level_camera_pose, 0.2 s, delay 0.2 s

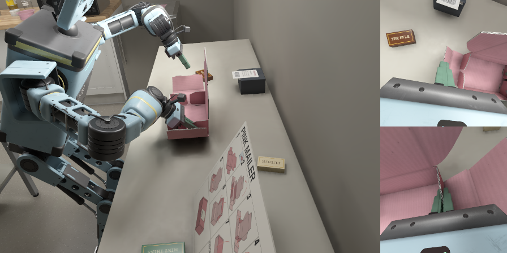R -38 663 934, 72 70 2, 2 1 -100, 2. L -63 546 1258, 45 89 0, 1 0 -100, 0. Base. Camera 1537, -5 57 82, 100 9 0
R490666483572570502502501400002 L484636564545589500501500400000 B500500500

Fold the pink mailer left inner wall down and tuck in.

R490669483570571502502501400003 L486640571558582500501500400004
